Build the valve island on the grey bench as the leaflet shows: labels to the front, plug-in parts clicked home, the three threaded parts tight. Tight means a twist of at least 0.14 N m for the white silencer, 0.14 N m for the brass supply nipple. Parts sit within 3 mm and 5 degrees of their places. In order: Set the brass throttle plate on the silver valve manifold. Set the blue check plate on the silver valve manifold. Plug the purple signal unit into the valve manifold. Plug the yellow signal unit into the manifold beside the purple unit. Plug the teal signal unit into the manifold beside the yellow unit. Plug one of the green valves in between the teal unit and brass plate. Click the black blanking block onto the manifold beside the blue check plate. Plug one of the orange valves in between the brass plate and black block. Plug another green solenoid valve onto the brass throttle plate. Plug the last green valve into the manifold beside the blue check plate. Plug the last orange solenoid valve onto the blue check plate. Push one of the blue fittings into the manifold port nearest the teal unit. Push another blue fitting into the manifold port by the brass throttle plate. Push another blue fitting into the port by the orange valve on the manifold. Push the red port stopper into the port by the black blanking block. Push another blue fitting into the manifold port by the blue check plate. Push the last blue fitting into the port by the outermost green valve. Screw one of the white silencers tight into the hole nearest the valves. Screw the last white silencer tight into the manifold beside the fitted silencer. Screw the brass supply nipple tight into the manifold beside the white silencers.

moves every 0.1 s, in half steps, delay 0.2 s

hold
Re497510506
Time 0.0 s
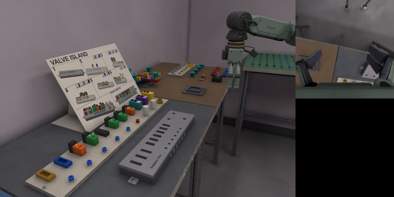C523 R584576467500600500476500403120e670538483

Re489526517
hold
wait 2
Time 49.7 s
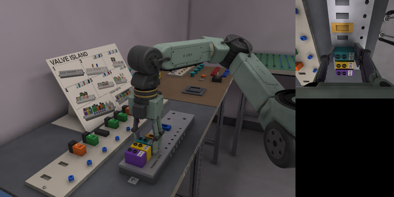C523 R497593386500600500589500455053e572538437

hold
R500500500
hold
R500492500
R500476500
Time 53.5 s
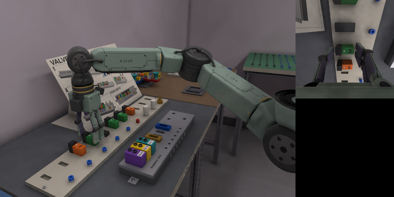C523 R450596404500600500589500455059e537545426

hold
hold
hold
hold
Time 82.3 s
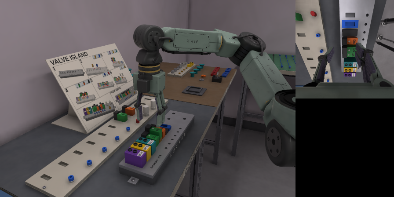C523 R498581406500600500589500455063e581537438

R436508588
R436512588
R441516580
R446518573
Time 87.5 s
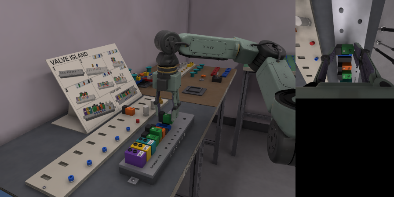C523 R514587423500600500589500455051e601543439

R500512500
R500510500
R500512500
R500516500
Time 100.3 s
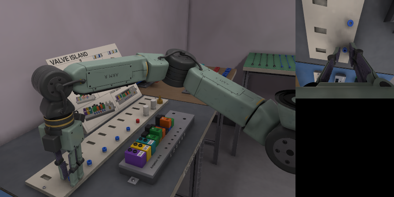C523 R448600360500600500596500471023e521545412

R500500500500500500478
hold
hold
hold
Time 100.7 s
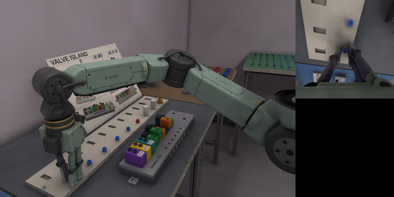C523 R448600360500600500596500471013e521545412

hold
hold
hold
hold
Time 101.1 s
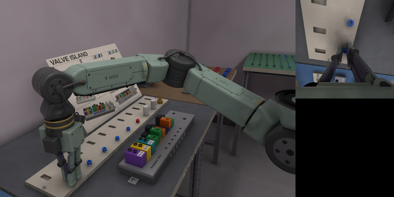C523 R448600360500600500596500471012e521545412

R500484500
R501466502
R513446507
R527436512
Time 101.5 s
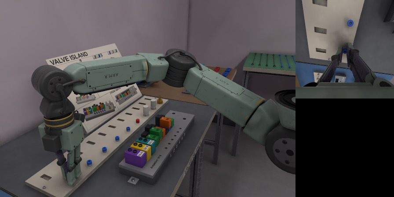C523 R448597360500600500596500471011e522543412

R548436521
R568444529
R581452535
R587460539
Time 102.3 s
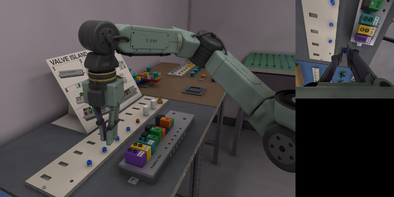C523 R474576372499600500596501471011e544533424

R596496541e589512538
R593506540e588520536
R586520537e586528532
R578534535e579534527
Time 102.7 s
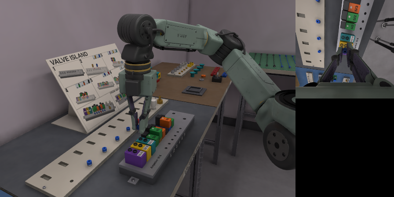C523 R497575382499600500596501471011e568535435

R561548528e563538523
R539556517e542536518
R518552508e520530512
R506544503
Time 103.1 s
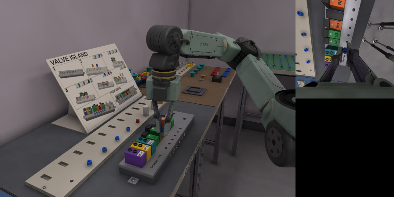C523 R511584388500600500596500471011e582542440

R502532499
R500518500
R500510500
hold
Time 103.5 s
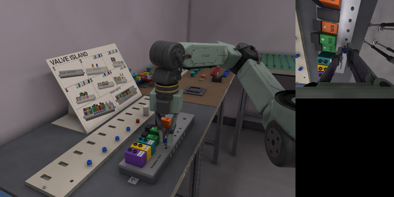C523 R511591388500600500596500471011e583546441

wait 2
R500502500
R498506501
R500510500
R500510500
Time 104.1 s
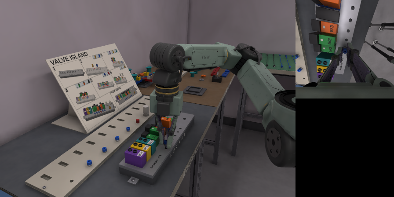C523 R511592388500600500596500471011e583546441

R500512500
R500514500
R500514500
R500518500
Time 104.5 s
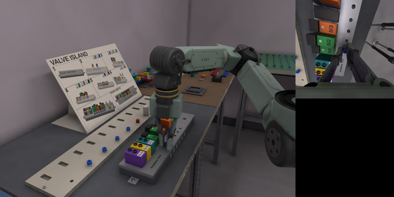C523 R511594388500600500596500471011e583547442

R500520500
hold
R500508500
R500498500
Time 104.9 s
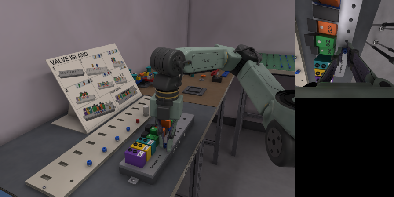C523 R511595388500600500596500471011e583547442

R500496500
hold
hold
R500494500500500500510
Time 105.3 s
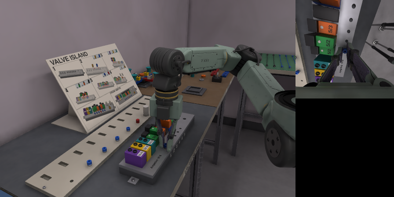C523 R511595388500600500596500471011e583547442

hold
hold
R500500500
hold
hold
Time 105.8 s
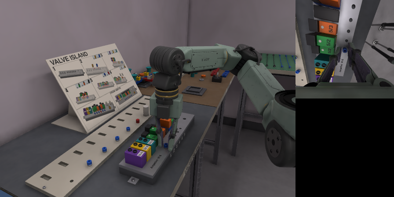C523 R511594388500600500596500471021e583547441

R500490500
R500474500
R497456499
R492440498e489476492
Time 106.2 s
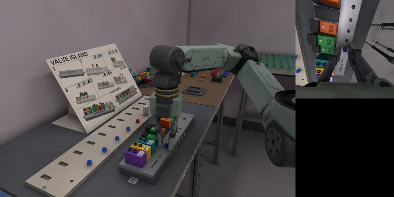C523 R511592388500600500596500471021e583545441

R472442495500500500505e469474490
R446458489e447472486
R421478482e423474481
R403494478e410482477
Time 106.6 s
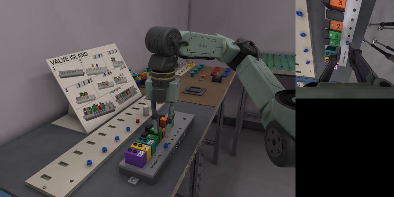C523 R505580387500600500596500471026e576540438

R399508478e408490473
R396518477e409498472
R396526477e410506470
R399530478
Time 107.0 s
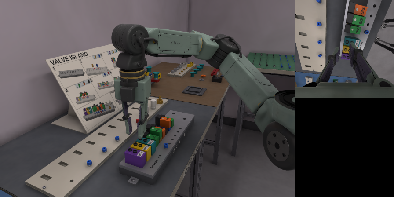C523 R487580383501600500596499471026e561537434

R409532479
R420534483
R435534486
R449532489
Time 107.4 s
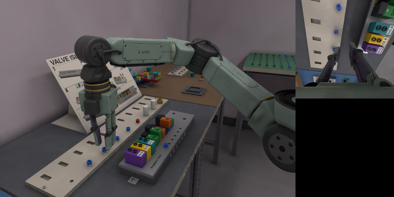C523 R464587377501600500596499471026e539540425

R467528493
R485522497
R495516498
hold
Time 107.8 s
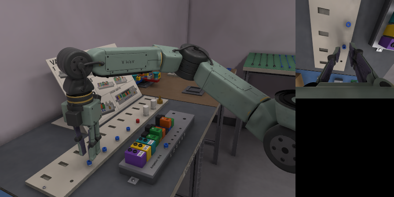C523 R456593376501600500596499471026e532543422

R500502500
hold
hold
R500512500
R500522500
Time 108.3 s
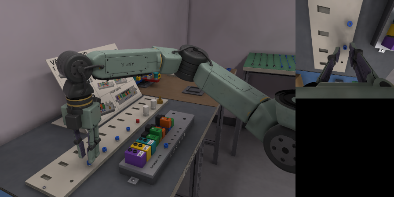C523 R456594375500600500596500471026e532543422

R500526500
R500522500500500500496
R500516500
R500508500
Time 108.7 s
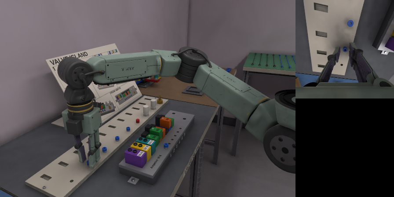C523 R456599375500600500596500471026e532545423

hold
hold
R500500500498500501478
hold
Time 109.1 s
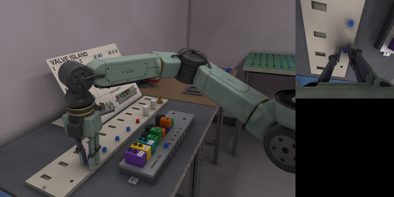C523 R456600375500600500596500471022e532546423

hold
hold
hold
hold
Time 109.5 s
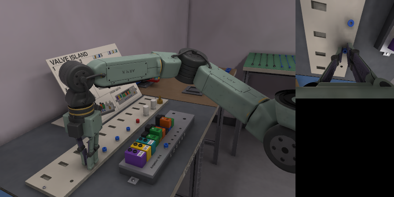C523 R456600375500600499596500471012e532546423

hold
hold
R500482500
R503466501
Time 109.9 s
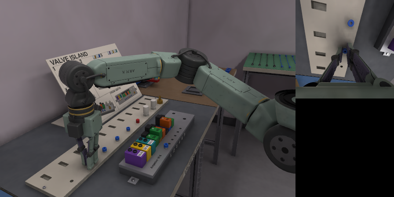C523 R456600375500600499596500471011e532546423

R516456505
R536456512
R558454518e549480523
R577452524e565482531
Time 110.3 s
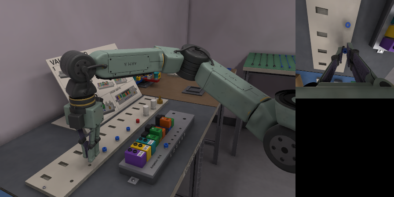C523 R458593376500600500596500471011e534543423

R588456527e575480532
R591462528501500497500e579484532
R594466530
R593472529
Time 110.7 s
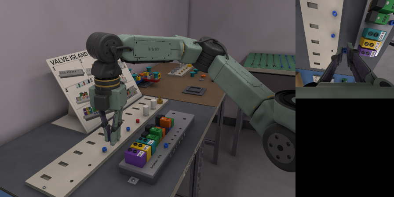C523 R475583382499600500596501471011e548538430

R596480529
R596488529
R593502529e588522523
R588516527e584532520
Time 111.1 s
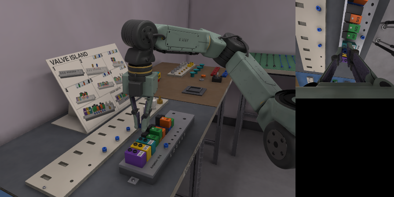C523 R498577389499600500596501471011e573537437

R566536521e566534516
R542550514e543534513
R522552506e524528510
R508546502e512524509
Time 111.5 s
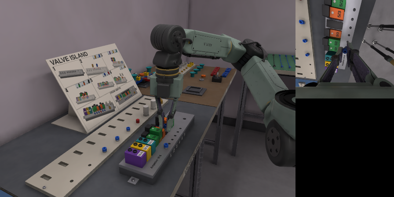C523 R513584393500600500596500471011e587544441

R503532501e503516505
R500522500
hold
R500502500
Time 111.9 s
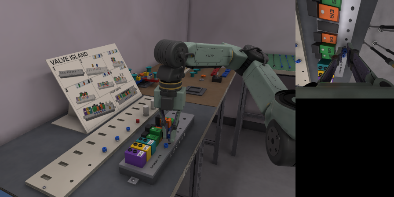C523 R514591394500600500596500471011e589548442

hold
hold
R498504501
R498508501
R500508500
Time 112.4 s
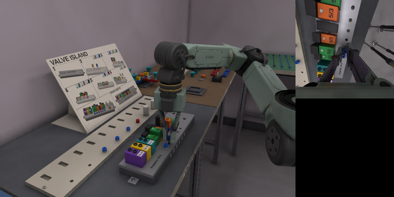C523 R514592394500600500596500471011e589548442

R502510499
R500512500
R500514500
R500514500
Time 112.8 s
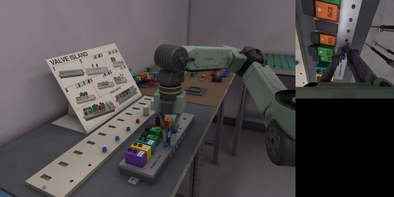C523 R514595394500600500596500471011e589549442

R500518500
R500520500
hold
R500508500
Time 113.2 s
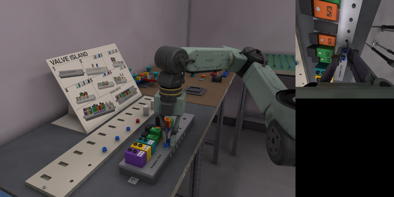C523 R514595394500600500596500471011e589549442

R500498500
R500496500
R500494500
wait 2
R500494500501500502510
hold
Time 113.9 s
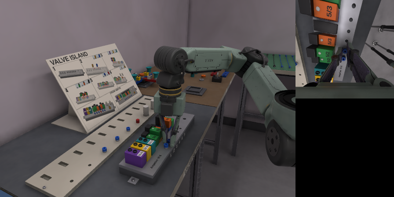C523 R514595394500600500596500471011e589549442

hold
hold
hold
hold
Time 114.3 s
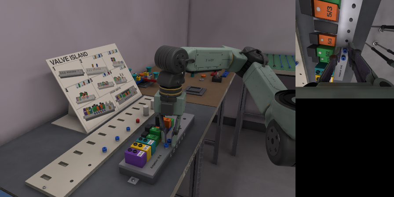C523 R514594394499600500596501471022e589549442

R500492500
R500474500
R500454500
R500442500e493478492
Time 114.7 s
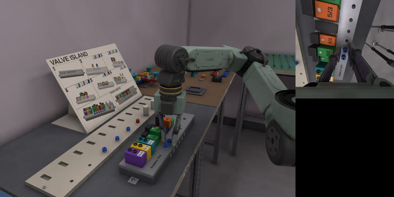C523 R514594394499600500596501471021e589548442

R490446499
R472462499
R446478498499500498505
R420492496
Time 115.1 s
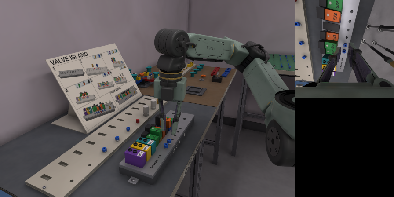C523 R514583394499600500596501471021e588544440

R401504495
R394512494e404496484
R392518495e405504481
R395524496e413508479
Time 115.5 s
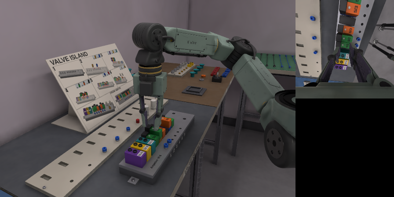C523 R495580393501600499596499471026e568539437

R401528495e419512478
R417532495
R432536496
R453536498
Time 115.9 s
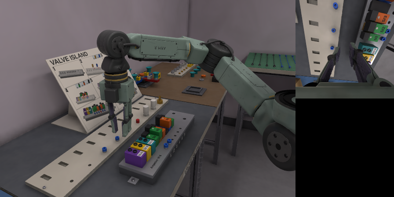C523 R475585392501600499596499471026e553541433

R471534498
R487526501
R496516500
hold
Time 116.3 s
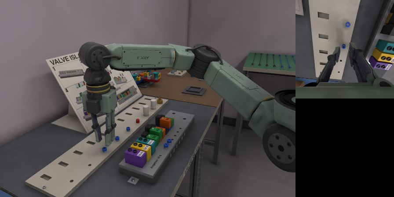C523 R464592391501600500596499471026e544544430

hold
hold
R500512500
R500524500501500502497
